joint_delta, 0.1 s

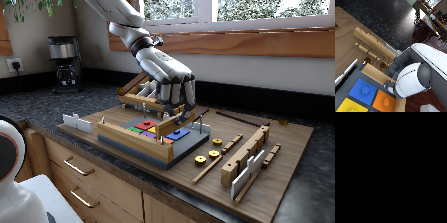R joints -22 2 119 -67 90 94, 494 13 118, 1 -6 -100, 13 -99 6, 6, tips 21 53 176, 33 81 178, 9 80 178, -14 60 80, -31 60 72. Torso joints 520. Base. Camera 76 -392 334, 65 68 -33, 72 -70 -3

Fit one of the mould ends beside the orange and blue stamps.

R500503506501490509494t502525491i499488496m499488494r500500500l501500500 B500500500
